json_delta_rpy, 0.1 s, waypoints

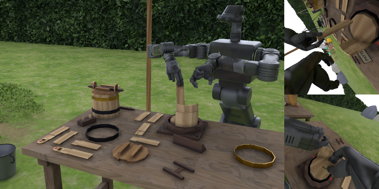R 496 -110 241, -15 23 -96, 78 63 3, 3, tips 15 38 125, 24 57 125, 7 56 126, -10 42 56, -22 41 51. L 496 27 265, 74 59 -31, -58 80 14, 54, tips 15 -12 124, 24 -81 125, 6 -81 125, -10 -40 66, -22 -39 59. Base. Camera 1741 614 638, -75 -59 -31, -62 78 0

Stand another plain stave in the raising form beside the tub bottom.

{"right": {"position": {"x": -37.4, "y": -14.2, "z": -21.9}, "rotation": {"roll": -2.0, "pitch": -4.5, "yaw": 4.8}, "grip": 0.00, "thumb": {"thumb_x": 1.1, "thumb_y": 11.8, "thumb_z": -3.8}, "index": {"index_x": -0.9, "index_y": -4.7, "index_z": -1.7}, "middle": {"middle_x": -0.6, "middle_y": -6.7, "middle_z": -3.0}, "ring": {"ring_x": 0.4, "ring_y": -1.1, "ring_z": 1.0}, "little": {"little_x": 1.2, "little_y": -1.8, "little_z": 1.4}}, "left": {"position": {"x": -0.2, "y": 0.1, "z": 1.0}, "rotation": {"roll": 0.0, "pitch": -0.2, "yaw": 0.0}, "grip": 0.55, "index": {"index_x": 0.0, "index_y": 0.7, "index_z": 0.0}, "middle": {"middle_x": 0.9, "middle_y": 0.6, "middle_z": 0.0}, "ring": {"ring_x": -0.1, "ring_y": -0.4, "ring_z": -0.5}, "little": {"little_x": 0.2, "little_y": 0.0, "little_z": 0.0}}, "base": {"forward": -0.1, "left": 0.1, "turn_left": 0.0}}
